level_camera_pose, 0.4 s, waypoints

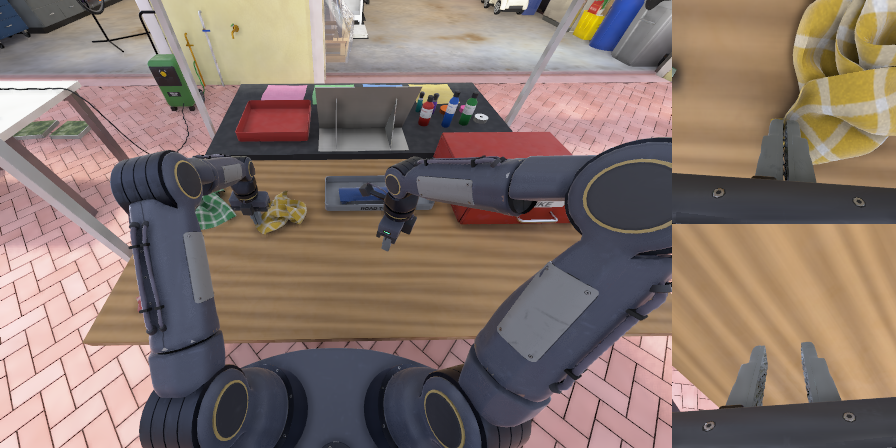R 142 551 376, 0 100 0, 50 -1 87, 29. L -269 662 539, 0 100 0, 100 0 -5, 2. Base. Head 0 52. Camera 693, 0 78 62, 100 0 0
R536638344500600500550499587029 L433666385500600500600500495002 B500500500 E500500

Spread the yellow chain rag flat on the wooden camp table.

R536638344500600500548500588032 L437647385500600499600500494000
